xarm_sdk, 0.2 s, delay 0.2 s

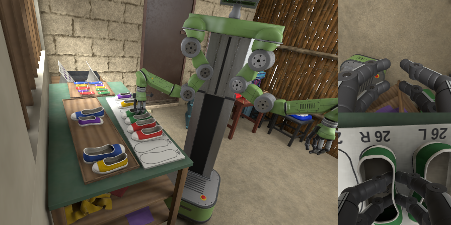R 188 -448 832, 8 0 -100, 65 75 6, 0, tips 19 -6 146, 18 7 146, -18 6 146, -18 -6 146. L 200 564 930, 0 0 -100, 96 27 0, 12, tips 18 15 147, 18 -14 147, -18 -14 147, -18 14 147. Base. Camera 1200 86 1420, -85 -27 -44, -36 92 13
right.set_servo_cartesian([188.0, -448.3, 831.9, 176.6, 3.5, 138.9])
right.set_gripper_position(0)
right.move_thumb(18.7, -6.2, 145.6)
right.move_index(18.4, 6.8, 145.9)
right.move_middle(-18.4, 5.6, 145.6)
right.move_ring(-18.4, -6.3, 145.9)
left.set_servo_cartesian([199.6, 563.5, 930.0, -180.0, -0.2, 105.5])
left.set_gripper_position(84)
left.move_thumb(18.4, 14.6, 146.8)
left.move_index(18.4, -13.8, 146.6)
left.move_middle(-18.4, -14.2, 146.7)
left.move_ring(-18.4, 14.2, 146.7)
base.move(0.0, 0.0, 0.0)

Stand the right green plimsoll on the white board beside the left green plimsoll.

right.set_servo_cartesian([187.5, -448.1, 826.8, 176.7, 3.6, 138.8])
right.move_thumb(18.7, -8.4, 145.9)
right.move_index(18.4, 7.9, 146.0)
right.move_middle(-18.4, 6.9, 145.7)
right.move_ring(-18.4, -7.5, 146.0)
left.set_servo_cartesian([199.3, 563.8, 930.0, -180.0, -0.3, 105.5])
left.set_gripper_position(86)
left.move_index(18.4, -14.1, 146.8)
left.move_middle(-18.4, -14.5, 146.8)
left.move_ring(-18.4, 14.6, 146.8)
